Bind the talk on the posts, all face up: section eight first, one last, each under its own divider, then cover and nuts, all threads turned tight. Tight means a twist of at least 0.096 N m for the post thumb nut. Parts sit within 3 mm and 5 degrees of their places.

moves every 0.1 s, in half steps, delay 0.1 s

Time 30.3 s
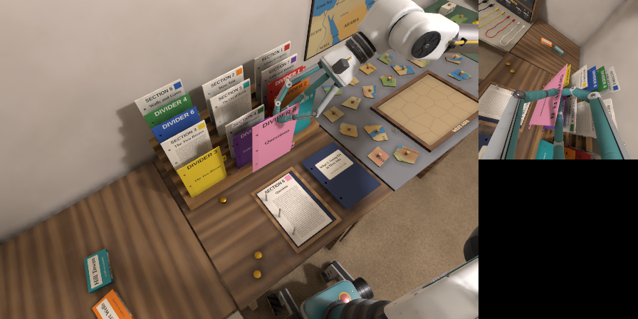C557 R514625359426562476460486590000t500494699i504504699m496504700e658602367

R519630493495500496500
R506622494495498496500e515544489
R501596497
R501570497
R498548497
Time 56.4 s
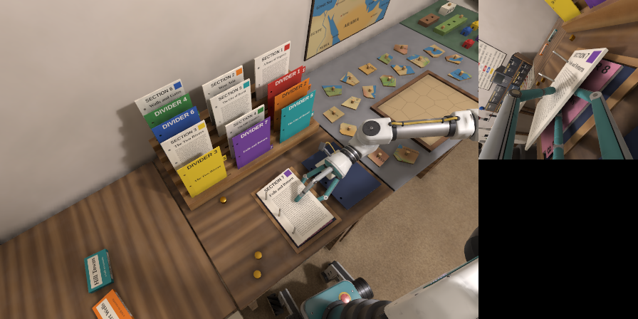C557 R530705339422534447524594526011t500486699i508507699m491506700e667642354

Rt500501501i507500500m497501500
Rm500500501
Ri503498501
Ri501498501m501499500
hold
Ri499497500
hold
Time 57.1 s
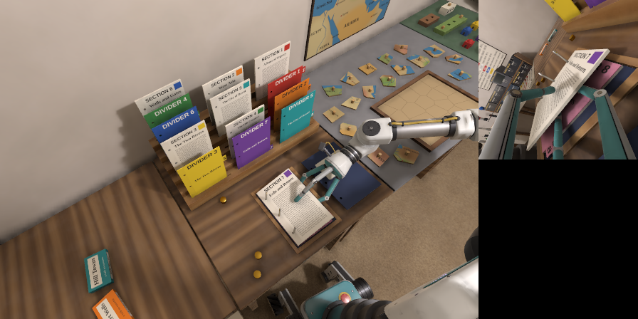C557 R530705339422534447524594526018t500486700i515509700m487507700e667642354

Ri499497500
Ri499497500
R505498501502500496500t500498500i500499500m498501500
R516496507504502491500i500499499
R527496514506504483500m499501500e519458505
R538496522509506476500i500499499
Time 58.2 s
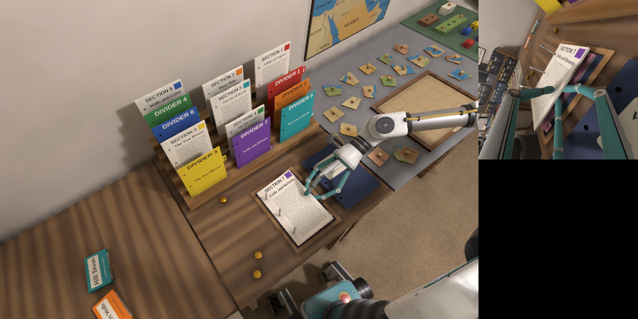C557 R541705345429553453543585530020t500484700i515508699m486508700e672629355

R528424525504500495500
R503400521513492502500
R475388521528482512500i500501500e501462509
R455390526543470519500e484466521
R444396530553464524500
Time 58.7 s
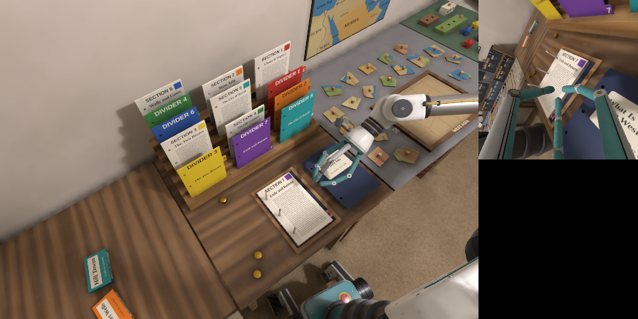C557 R546691352432559456545581538020t500484700i514508699m486508700e677621353

R438400533559460526500
R437402532562460527500
R436402533562458527500
R438404533563458528500
R438404533563458528500
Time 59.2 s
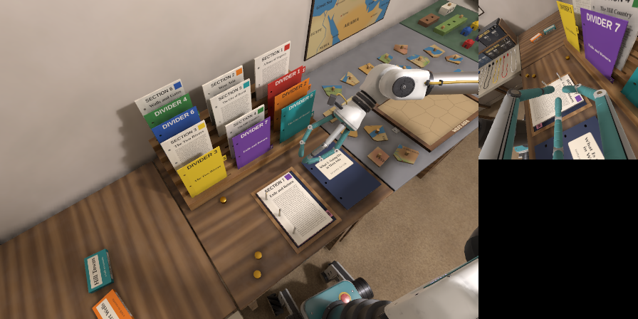C557 R534671359432563462515562577020t500484700i514508699m486508700e670616359

R437406534563460528500e458478527
R430414538563460528500
R415430545564460527500
R398456552561460525500
R385482560555464523500
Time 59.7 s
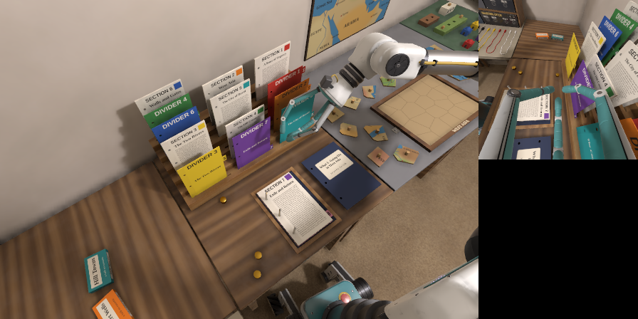C557 R520653368429564471480521596020t500484700i514508699m486508700e659613366

R391500556543472519500
R414506543532480516500e431514521
R445504525522488510500e456508512
hold
hold
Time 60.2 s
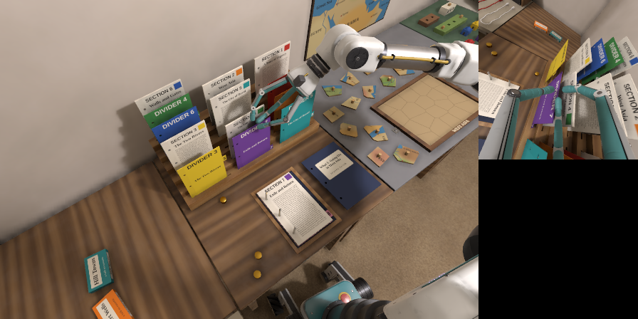C557 R500651379426563475460489591020t500484700i514508699m486508700e641615373

hold
hold
hold
R497512499
R496524500
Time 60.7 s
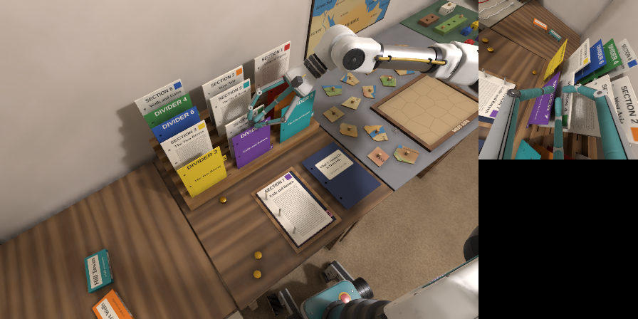C557 R499652380426563476459486590020t500484700i514508699m486508700e640615373

R494538501
R493542500
R495538499
R496530498t500504500i498499500m503498500
R499518498t500506500i496498500m504497500
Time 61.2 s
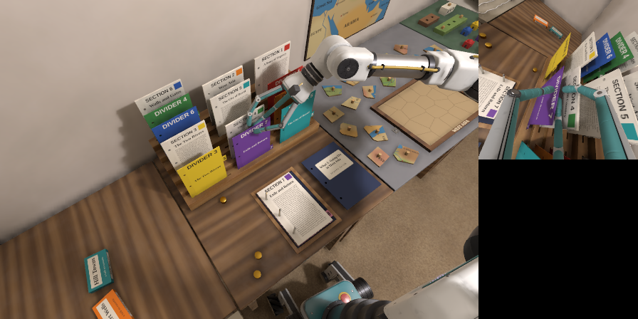C557 R498659380426563476459486590020t500484700i514508699m486508700e640619372

Rt500506500i496498500m504497500
Rt500506500i496498500m505497500
Rt500506500i496497500m505497500
Rt500502500m505497500
Ri496497500m500500499
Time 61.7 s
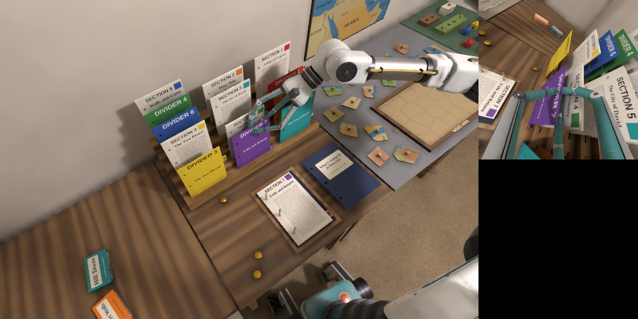C557 R498661380426563476459486590005t500492701i508505700m493505700e640620372

Ri495497500m499500499
Rt500501499i495497500
Rt500506498i495496498m505496499
Rt500514495i487491493m515491494
Rt500521491i478486487m523486488
R498494497t500522490i476484486m524485487
R498474497
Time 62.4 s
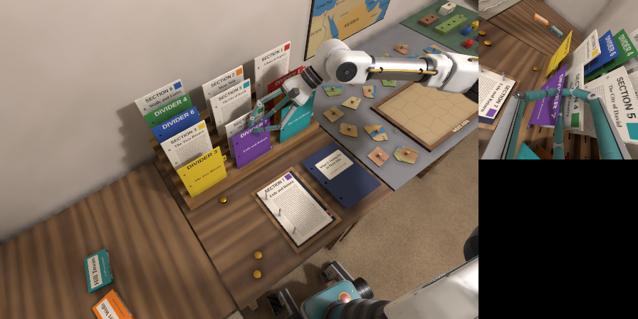C557 R498661380426563476459486590000t500494699i503504699m495504699e640620372

R499446498
R499402498i478484487e497456506
R505376493e503442505
R535390473e535448496
R568430449e572468481
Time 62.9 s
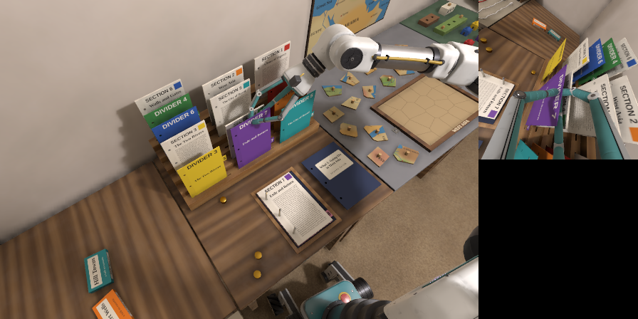C557 R498649380426563476459486590000t500495699i503504699m495504699e639614373

R596490426499500498500e601496467
R603532415496500498500e609512457
R593562409e605522453
R578572411494498497500
R554564429
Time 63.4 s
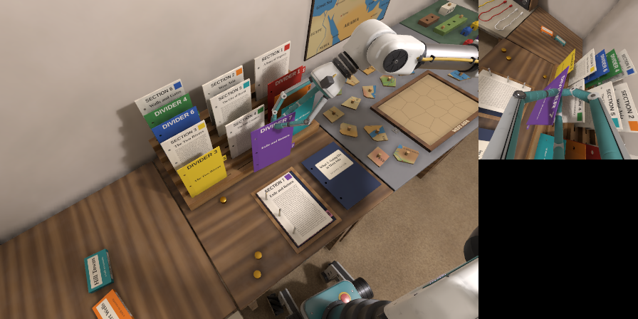C557 R515645367426563476460487591000t500495699i503504699m495504699e657612367

R533554453
R514544476
R505538488t500515494i483488491m518489491
R500524496t500505498i494496497m506496497
Rt500499500i501500500m499500500
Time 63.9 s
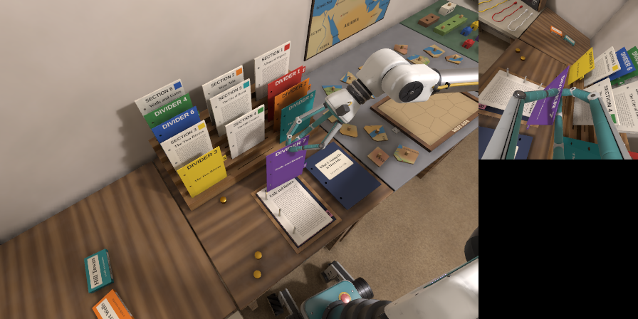C557 R523657358427563474459490591000t500495699i503504699m495504699e666616362

R498502497t500499500i501500500m499500500
Rt500499500i501501500m499501500
Rt500499500i501501500
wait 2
R499500498
R502508499497500506500
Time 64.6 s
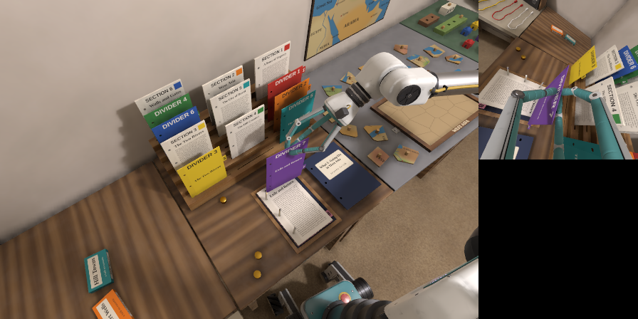C557 R523659358427564474459490591005t500491699i506506700m493506699e666617362

R503520501492498514500
R508542502484496528500
R512562505476496542500
R515580505469496550500
R514588508468496556500
